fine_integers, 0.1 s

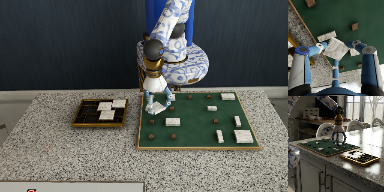R 434 -251 61, 0 1 -100, 95 31 1, 58, tips 0 -34 146, 34 19 147, -34 18 146. Base. Camera 1227 -547 694, -79 25 -56, 33 94 -5
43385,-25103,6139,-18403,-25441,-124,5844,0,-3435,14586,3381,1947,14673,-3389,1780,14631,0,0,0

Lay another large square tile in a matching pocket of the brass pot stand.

41802,-30379,6194,-20162,-24134,-178,4353,0,-2614,14362,1807,1394,14320,-1870,1165,14227,20,-19,-1
